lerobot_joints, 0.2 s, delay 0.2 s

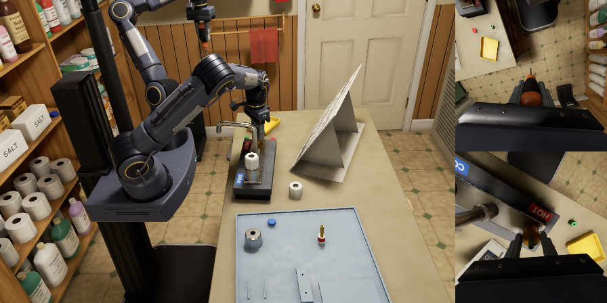R joints -29 61 26 81 -41 64 40, 414 144 108, 0 0 -100, -51 86 0, 38. L joints -23 -28 -38 89 -37 105 45, 189 491 381, 0 -1 -100, -94 34 -1, 29. Torso joints 575. Base. Camera 488 -1055 867, -13 81 -57, 99 10 -10
{"right_j1.pos": -28.7, "right_j2.pos": 61.2, "right_j3.pos": 25.8, "right_j4.pos": 80.7, "right_j5.pos": -41.4, "right_j6.pos": 63.9, "right_j7.pos": 40.2, "right_grip.pos": 34, "left_j1.pos": -22.6, "left_j2.pos": -27.9, "left_j3.pos": -37.8, "left_j4.pos": 89.2, "left_j5.pos": -37.3, "left_j6.pos": 104.7, "left_j7.pos": 45.1, "left_grip.pos": 26, "t1.pos": 574.8, "forward.pos": 0.0, "left.pos": 0.0, "turn_left.pos": 0.0}

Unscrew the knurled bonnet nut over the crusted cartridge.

{"right_j1.pos": -22.7, "right_j2.pos": 64.2, "right_j3.pos": 36.3, "right_j4.pos": 80.7, "right_j5.pos": -50.4, "right_j6.pos": 68.8, "right_j7.pos": -10.0, "right_grip.pos": 25, "left_j1.pos": -22.6, "left_j2.pos": -27.9, "left_j3.pos": -37.7, "left_j4.pos": 89.1, "left_j5.pos": -37.3, "left_j6.pos": 104.9, "left_j7.pos": 45.1, "left_grip.pos": 0, "t1.pos": 574.2, "forward.pos": -0.1, "left.pos": 0.0, "turn_left.pos": 0.0}
